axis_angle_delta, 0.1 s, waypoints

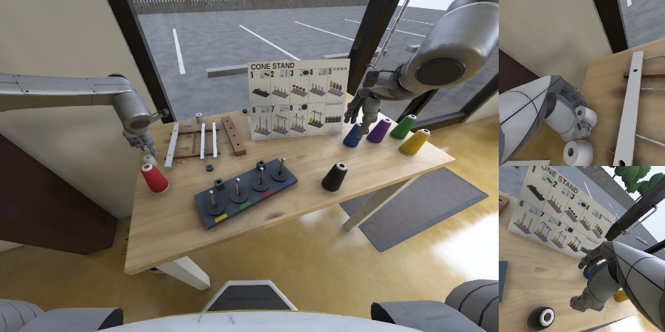R 523 -302 203, 0 -1 -100, 98 -17 0, 60, tips 12 12 134, 26 89 136, 7 89 135, -11 43 71. L 631 388 29, 0 0 -100, -58 -81 0, 34, tips 14 -26 134, 25 -76 135, 7 -76 135, -11 -43 71. Base. Camera 134 -1 476, 67 -1 -74, -2 -100 0

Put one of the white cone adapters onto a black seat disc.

right position: 0.0 -0.1 -0.1; thumb: 0.0 0.1 0.0; index: 0.0 0.0 0.0; middle: 0.0 0.0 0.0; ring: 0.0 0.0 0.0
left position: 0.0 0.0 0.0; rotation: 0.99 -0.14 0.02 0.5; gripper: 2.6; thumb: 0.1 -0.3 0.0; index: 0.0 0.5 0.0; middle: 0.0 0.5 0.0; ring: 0.0 0.0 0.0
